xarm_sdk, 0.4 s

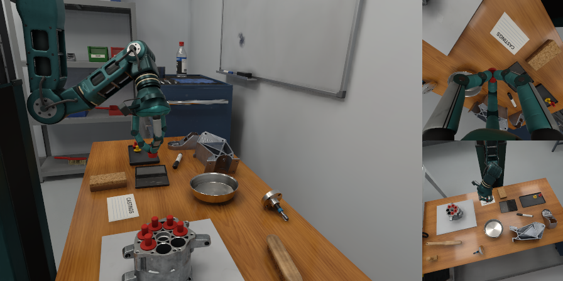R 302 -61 177, 0 2 -100, -36 93 2, 6, tips 0 -10 151, 9 5 152, -11 6 152. Base. Camera 332 -762 427, 18 93 -31, 98 -17 3
arm.set_servo_cartesian([302.4, -61.0, 176.7, 179.1, 0.2, -158.8])
arm.set_gripper_position(32)
arm.move_thumb(0.0, -10.3, 151.3)
arm.move_index(9.3, 5.4, 151.9)
arm.move_middle(-10.6, 6.1, 152.0)
base.move(0.0, 0.0, 0.0)

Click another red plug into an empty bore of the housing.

arm.set_servo_cartesian([312.8, -181.2, 176.6, 180.3, -0.2, -182.8])
arm.set_gripper_position(142)
arm.move_thumb(0.0, 13.5, 135.3)
arm.move_index(-22.1, -12.3, 124.8)
arm.move_middle(20.4, -11.9, 125.9)
